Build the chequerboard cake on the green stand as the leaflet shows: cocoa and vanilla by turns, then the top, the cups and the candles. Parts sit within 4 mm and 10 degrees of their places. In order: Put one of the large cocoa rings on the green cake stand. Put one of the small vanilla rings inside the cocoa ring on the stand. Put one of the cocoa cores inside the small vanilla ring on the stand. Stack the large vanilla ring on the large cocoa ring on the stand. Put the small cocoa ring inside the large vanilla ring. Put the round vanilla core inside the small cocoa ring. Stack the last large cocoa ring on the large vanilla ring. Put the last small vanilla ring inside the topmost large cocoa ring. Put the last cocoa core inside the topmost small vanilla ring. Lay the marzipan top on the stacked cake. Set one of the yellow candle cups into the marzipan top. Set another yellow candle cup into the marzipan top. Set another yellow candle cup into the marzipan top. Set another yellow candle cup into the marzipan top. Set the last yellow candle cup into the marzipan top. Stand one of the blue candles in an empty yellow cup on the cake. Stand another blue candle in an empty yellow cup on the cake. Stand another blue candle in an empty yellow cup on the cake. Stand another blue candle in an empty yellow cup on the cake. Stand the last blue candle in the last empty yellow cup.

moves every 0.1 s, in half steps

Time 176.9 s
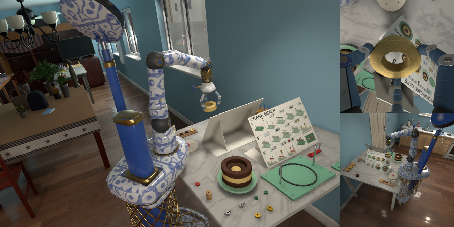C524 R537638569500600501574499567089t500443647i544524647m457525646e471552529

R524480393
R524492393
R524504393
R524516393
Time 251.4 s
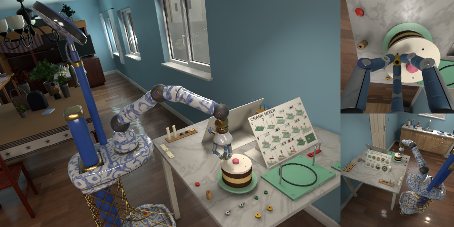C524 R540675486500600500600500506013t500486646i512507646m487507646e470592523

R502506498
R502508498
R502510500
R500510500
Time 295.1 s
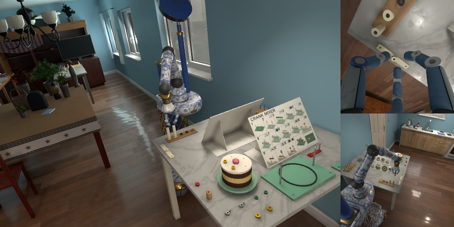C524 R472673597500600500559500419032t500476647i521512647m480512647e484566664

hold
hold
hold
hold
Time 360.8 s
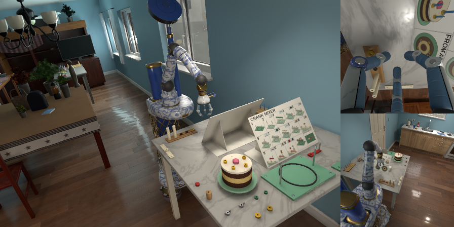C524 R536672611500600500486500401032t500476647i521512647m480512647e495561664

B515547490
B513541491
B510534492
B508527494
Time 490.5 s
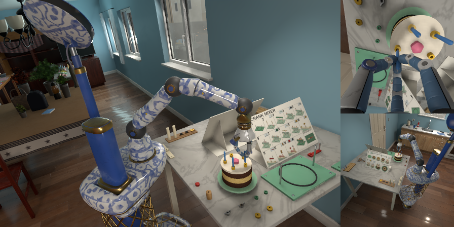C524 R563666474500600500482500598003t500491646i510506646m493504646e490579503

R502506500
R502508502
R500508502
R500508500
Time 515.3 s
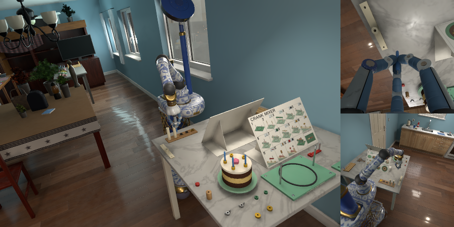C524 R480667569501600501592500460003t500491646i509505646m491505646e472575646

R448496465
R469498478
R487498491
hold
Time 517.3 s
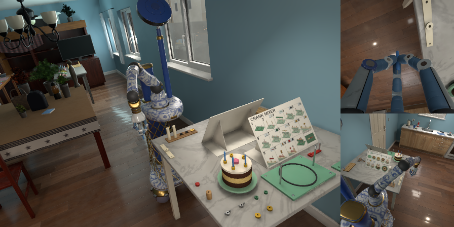C524 R425666560500600501592500460003t500491646i509505646m491505646e422579638

B485460501
B486464500
B488467500
B490472500
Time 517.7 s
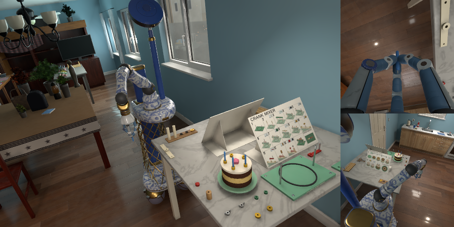C524 R409666559500600501592500460003t500491646i509505646m491505646e405579636

B492477500
B493483500
B495489501
B498495500
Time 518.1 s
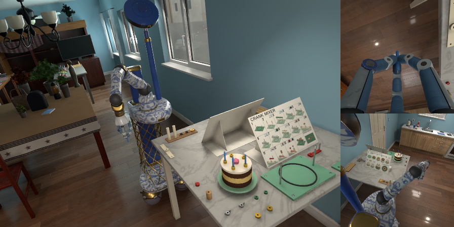C524 R402666558500600501592500460003t500491646i509505646m491505646e397579636

hold
hold
hold
hold
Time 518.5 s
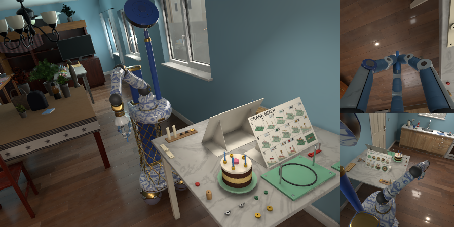C524 R402666558500600501592500460003t500491646i509505646m491505646e396579636

B500498502
B501494507
B502490512
B503485518
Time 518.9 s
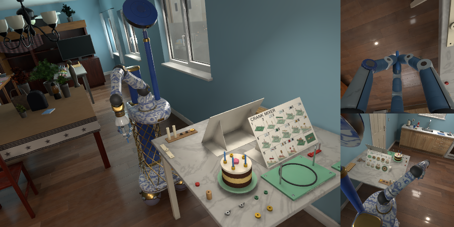C524 R403666556500600501593500463003t500491646i509505646m491505646e396579634

B504481524
B505476529
B506472534
B507468539
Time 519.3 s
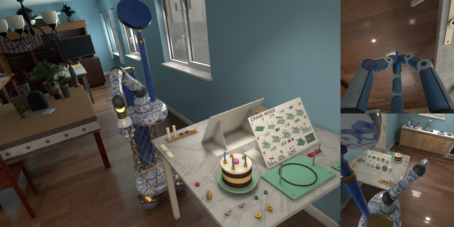C524 R409666548500600501596500472003t500491646i509505646m491505646e394579626

B508463544
B509459549
B510456552
B511452557
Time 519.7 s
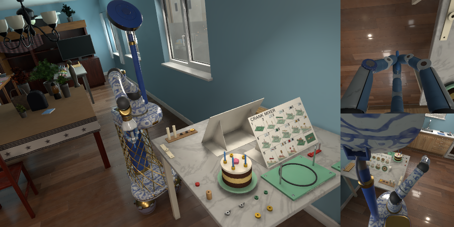C524 R419666537500600501599500487003t500491646i509505646m491505646e392579612

B511449562
B512448564
B513445567
B514443569
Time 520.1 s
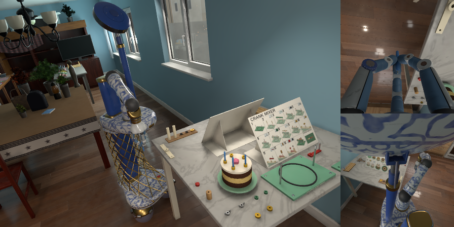C524 R434666526500600501600500506003t500491646i509505646m491505646e393579594

B515440573
B515439574
B515438575
B515437576
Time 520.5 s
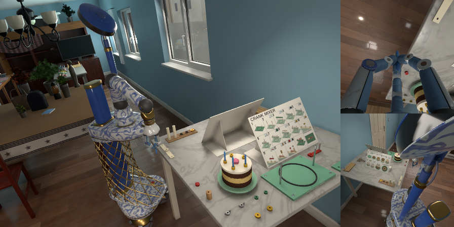C524 R454666516500600501596500529003t500491646i509505646m491505646e399579574

B516437577
B516437576
B516436577
B515438575
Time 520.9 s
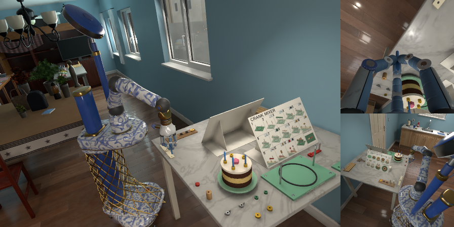C524 R476666510499600501586500550003t500491646i509505646m491505646e409579554

B515438575
B515440573
B514441571
B513443569
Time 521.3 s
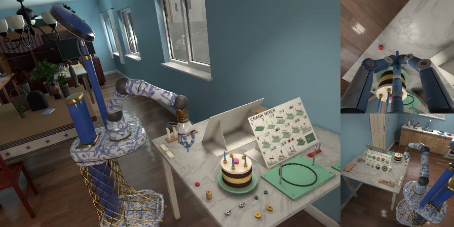C524 R498666510499600500573500568003t500491646i509505646m491505646e423579538

Rt500509495i491495495m509494495 B513446566
B513448563
B511451559
B510454555
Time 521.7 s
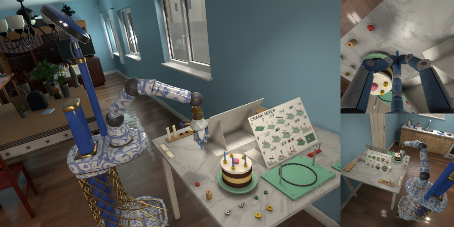C524 R516666514499600500559500581003t500492646i509505646m491505646e438579527

B510457552
B509461547
B507465542
B506469537
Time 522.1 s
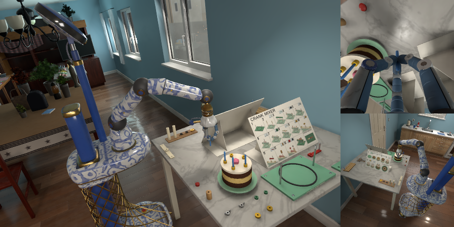C524 R528666519499600500548500588003t500492646i509505646m491505646e450579521

B506473533
B505478527
B504482521
B502486516
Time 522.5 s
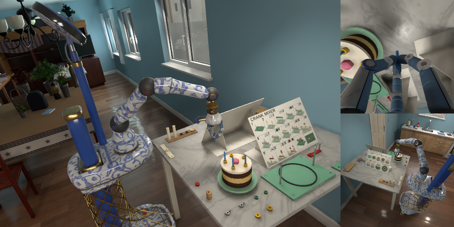C524 R535666523499600500541500591003t500492646i509505646m491505646e457579518

B501491510
B501496505
hold
hold
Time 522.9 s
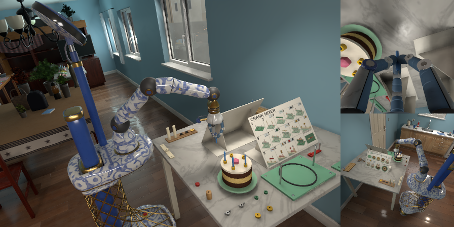C524 R537666524499600500539500592003t500492646i509505646m491505646e459579518

hold
hold
hold
R507498486
R516496467
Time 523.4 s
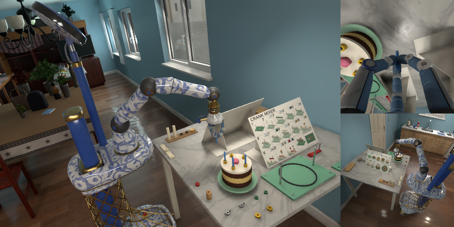C524 R537666522499600500539500592003t500492646i509505646m491505646e460580517

R523496449
R531494436
R536488428
R538486426
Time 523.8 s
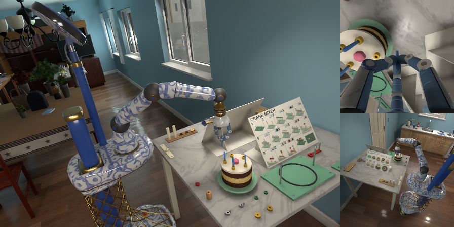C524 R544664510499600500539500592003t500492646i509505646m491505646e464587513

R536490430498502498500
R531498442t500508496m510494494
R520512465
R511522481500500498500
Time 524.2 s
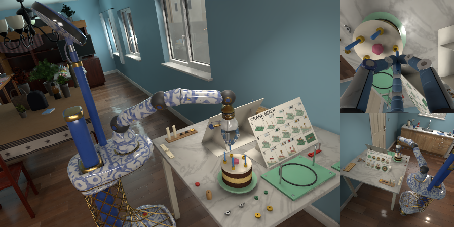C524 R551664498499600500540500592003t500492646i509505646m491505646e471599511

R504514494
R500504498
hold
hold
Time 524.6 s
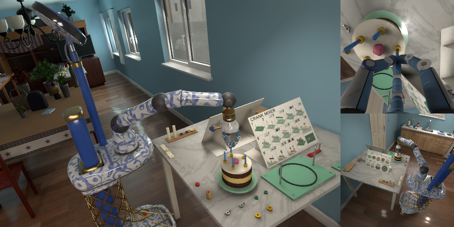C524 R551666497500600500540500592003t500492646i509505646m491505646e471599511

hold
R502502502
R502506504
R502508502
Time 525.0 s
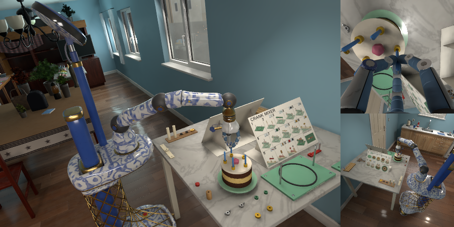C524 R551667497500600500540500592003t500492646i509505646m491505646e471600511

R500508500
R500510500
R500510500
R500508500
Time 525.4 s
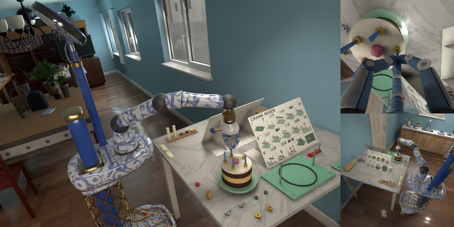C524 R552669497500600500540500592003t500492646i509505646m491505646e471600511

R500508500
R500510500
R500510500
R500508500
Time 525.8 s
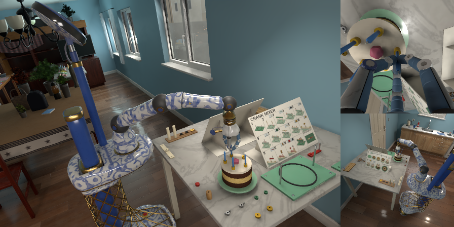C524 R552671497500600500540500592003t500492646i509505646m491505646e471601510

R498508500
hold
R500502500
hold
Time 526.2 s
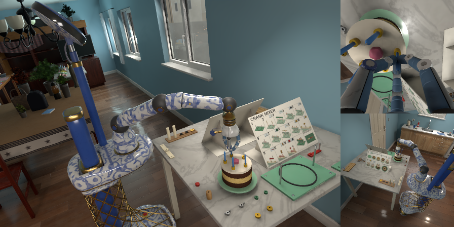C524 R551672497500600500540500592003t500492646i509505646m491505646e471601510

hold
hold
hold
hold
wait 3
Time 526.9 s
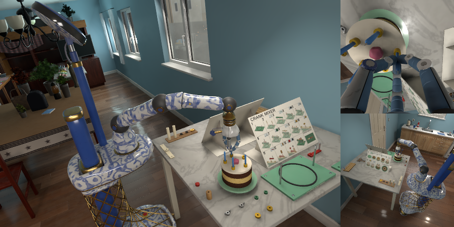C524 R551672497500600500540500592003t500492646i509505646m491505646e471601510

hold
hold
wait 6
Rt500506497i493496496m508496496
R500500500t500502499i498498499m503499499
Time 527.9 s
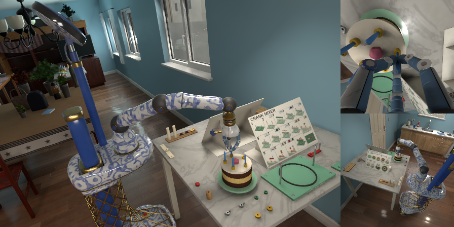C524 R551672497500600500540500592003t500491646i509505646m491505646e471601510

R500498500t500499500i501500500m499500500
Rt500499500i501501500m499500500
Rt500498500i501501500m498501500
Rt500498500i502501500m498501500
Rt500494500i505503500m495503500
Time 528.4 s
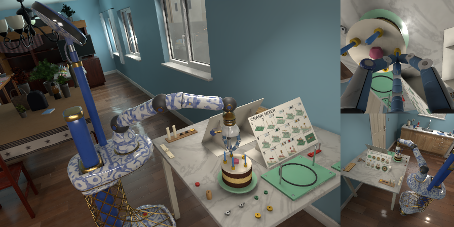C524 R551672497500600500540500592008t500489646i511506646m489506647e471601510

Rt500492500i506504500m494503500
Rm495503500
hold
hold
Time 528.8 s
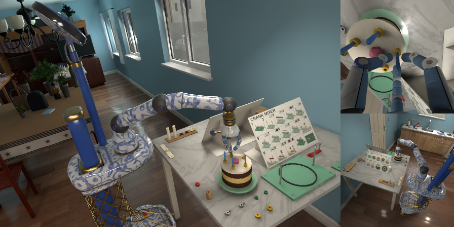C524 R551672497500600500540500592022t500481646i516509646m483509647e471601510

hold
hold
R500498500
R500496500
R500482500
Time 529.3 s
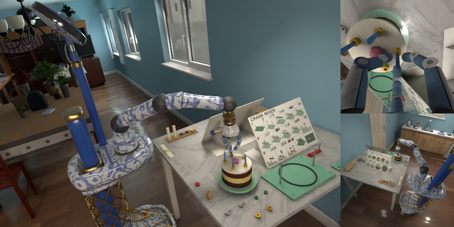C524 R551671497500600500540500592023t500481646i517510647m483509647e471601510

R500466502
R498448502
R496440506
R483448525
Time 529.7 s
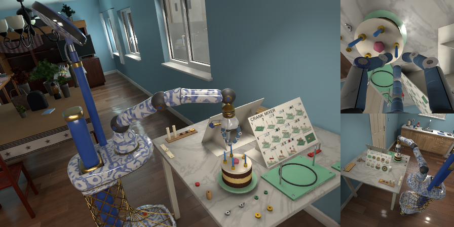C524 R551660498500600500540500592023t500481646i517510647m483509647e471598512

R470464546
R459478566
R456490580e455434516
R456494580
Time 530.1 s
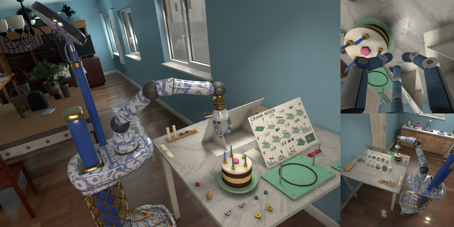C524 R542656513501600500540500592023t500481646i517510647m483509647e462583515

R460494570
R467494554
R476496537
R489498519
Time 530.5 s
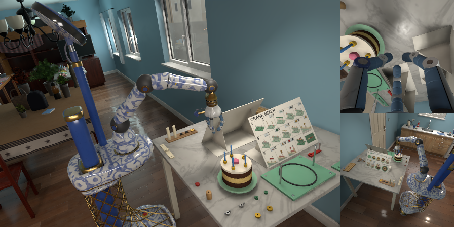C524 R535655523501600500540500592023t500481646i517510647m483509647e455575519

hold
R500500500
hold
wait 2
B500501499
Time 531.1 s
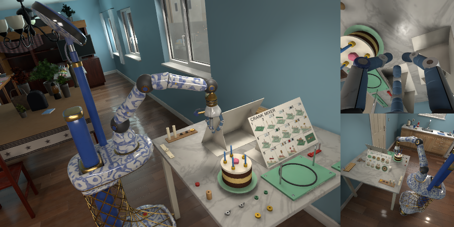C524 R535655524500600500540500592023t500481646i517510647m483509647e455575519

B499503495
B498507490
B498512484
B497516479
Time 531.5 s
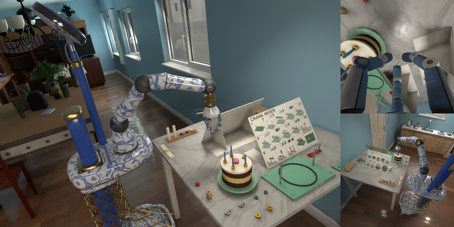C524 R532655521500600500544500590023t500481646i517510647m483509647e453575520

B496519473
B496523468
B496527463
B495530459
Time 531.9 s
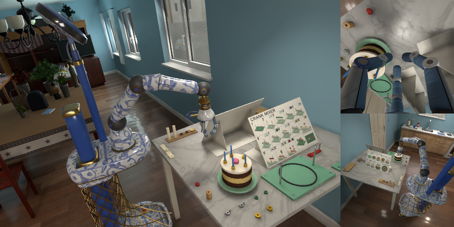C524 R524655516500600500553500585023t500481646i517510647m483509647e445575522

B494534454
B494537449
B494540445
B493543442
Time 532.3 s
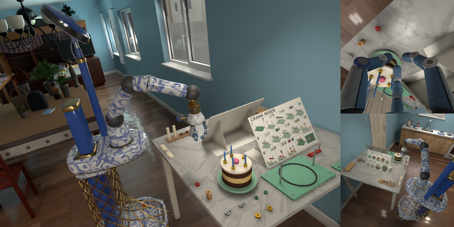C524 R509655508500600500565500576023t500481646i517510647m483509647e433575527

B493545439
B493548435
B492549433
B492551430
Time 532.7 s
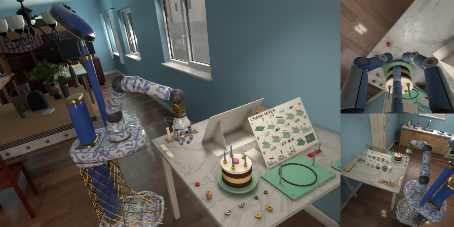C524 R490655503500600500579500561023t500481646i517510647m483509647e420575536

B492553428
B492555426
B492555425
B493555425
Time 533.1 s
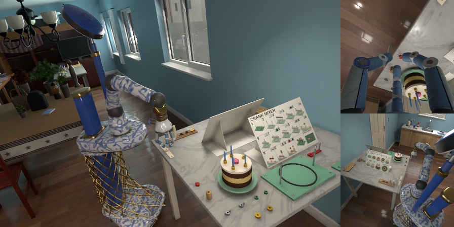C524 R467655501500600500591500542023t500481646i517510647m483509647e406575549

B493555425
B492556424
B492555424
B492555425
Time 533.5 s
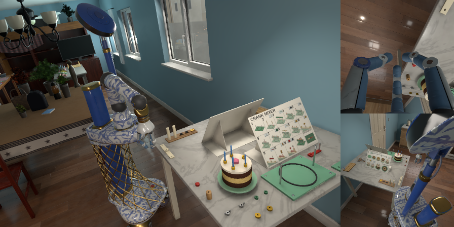C524 R444655505500600500598500520023t500481646i517510647m483509647e396575565

B492553428
B492553428
B493551431
B493549433
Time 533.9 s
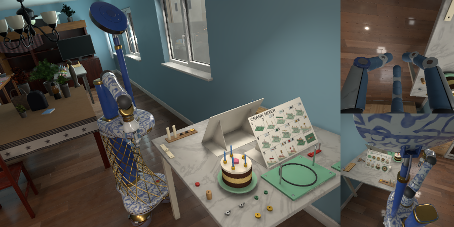C524 R424655513500600500600500499023t500481646i517510647m483509647e390575583

B493547436
B493545439
B493542443
B494539446
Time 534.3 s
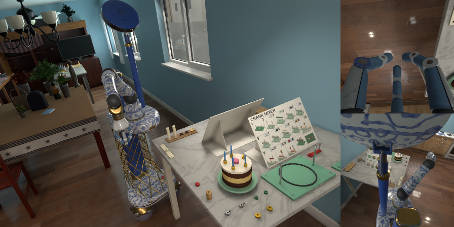C524 R409655523500600500598500480023t500481646i517510647m483509647e388575598

B494536450
B494533455
B495530459
B496526464
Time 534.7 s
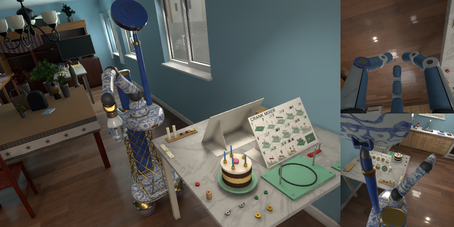C524 R399655532500600500595500468023t500481646i517510647m483509647e388575610

B496523469
B496519474
B497515479
B498511485
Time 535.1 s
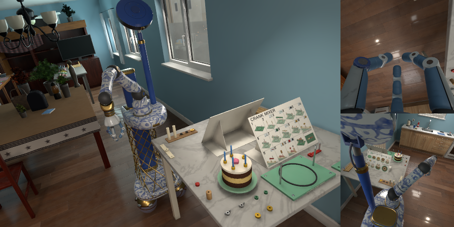C524 R394655538500600500592500461023t500481646i517510647m483509647e389575617

B498507491
hold
hold
hold
